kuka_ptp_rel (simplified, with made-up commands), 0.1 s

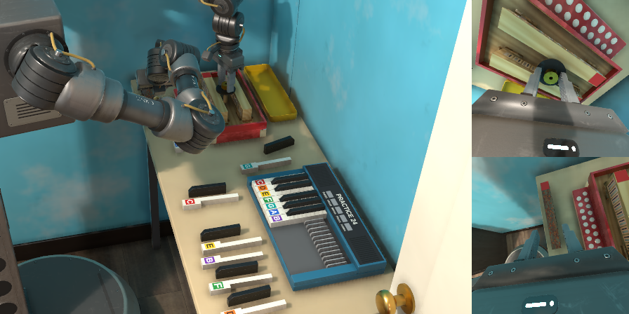R joints 56 4 -73 101 -63 -32 -100, 416 151 130, 9 64 -76, 99 -14 0, 46. L joints 86 5 -107 51 -74 8 148, 636 135 103, 0 1 -100, -18 98 1, 36. Torso joints 758. Base. Camera -70 -1461 1223, 33 71 -62, 92 -40 4

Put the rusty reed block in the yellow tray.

L: PTP_REL {A1 0.02, A2 0.25, A3 0.22, A4 0.22, A5 0.07, A6 -0.05, A7 0.13}
